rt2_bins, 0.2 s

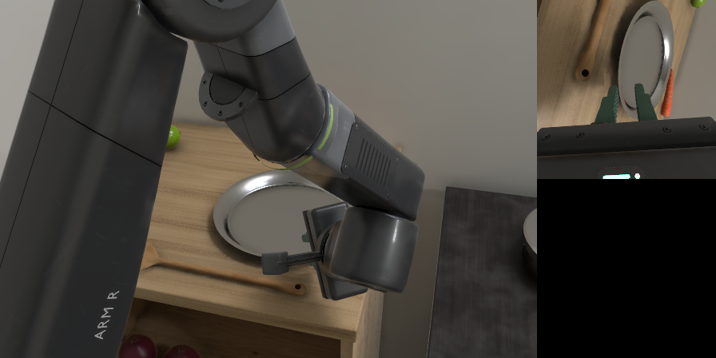R 342 -457 870, 78 -15 -61, 60 -10 79, 22. Camera -189 -140 1400, 75 -36 -55, -46 -89 -5

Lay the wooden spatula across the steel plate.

0 125 130 136 125 151 142 176
